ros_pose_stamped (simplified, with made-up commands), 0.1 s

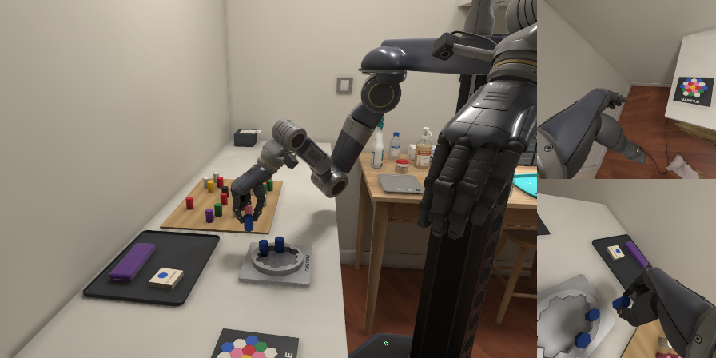R 486 -289 112, 0 0 -100, 92 -39 0, 8, tips 15 30 124, 16 62 126, 6 45 62, -10 43 56, -22 42 51. L 559 240 353, 0 0 -100, -100 0 0, 96, tips 15 12 123, 21 -106 124, 4 -106 125, -13 -107 122, -28 -104 102. Base. Camera 957 401 522, -58 -74 -34, -79 62 -1
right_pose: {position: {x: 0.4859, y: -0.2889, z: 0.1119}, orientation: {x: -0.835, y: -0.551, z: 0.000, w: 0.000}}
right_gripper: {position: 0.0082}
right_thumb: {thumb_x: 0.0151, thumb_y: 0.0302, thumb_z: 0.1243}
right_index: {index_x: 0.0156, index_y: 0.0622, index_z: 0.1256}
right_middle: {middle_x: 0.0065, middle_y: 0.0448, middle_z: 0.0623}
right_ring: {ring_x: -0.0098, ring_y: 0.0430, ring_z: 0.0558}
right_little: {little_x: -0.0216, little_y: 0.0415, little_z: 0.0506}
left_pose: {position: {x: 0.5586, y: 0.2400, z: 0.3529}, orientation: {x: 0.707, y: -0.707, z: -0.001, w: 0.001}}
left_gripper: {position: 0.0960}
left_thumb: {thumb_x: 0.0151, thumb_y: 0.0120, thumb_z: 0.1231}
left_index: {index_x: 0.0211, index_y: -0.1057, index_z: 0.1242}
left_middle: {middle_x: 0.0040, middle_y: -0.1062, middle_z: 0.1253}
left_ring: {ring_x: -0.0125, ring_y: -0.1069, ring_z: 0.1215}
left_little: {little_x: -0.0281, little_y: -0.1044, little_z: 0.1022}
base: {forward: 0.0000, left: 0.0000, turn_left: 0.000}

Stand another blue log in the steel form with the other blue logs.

right_pose: {position: {x: 0.4940, y: -0.2390, z: 0.1104}, orientation: {x: -0.812, y: -0.583, z: 0.000, w: 0.000}}
right_gripper: {position: 0.0000}
right_thumb: {thumb_x: 0.0160, thumb_y: 0.0426, thumb_z: 0.1208}
right_index: {index_x: 0.0172, index_y: 0.0507, index_z: 0.1220}
right_middle: {middle_x: 0.0064, middle_y: 0.0448, middle_z: 0.0622}
right_ring: {ring_x: -0.0100, ring_y: 0.0432, ring_z: 0.0556}
right_little: {little_x: -0.0209, little_y: 0.0408, little_z: 0.0511}
left_pose: {position: {x: 0.5587, y: 0.2401, z: 0.3528}, orientation: {x: 0.707, y: -0.707, z: 0.000, w: 0.001}}
base: {forward: 0.0000, left: 0.0001, turn_left: 0.000}
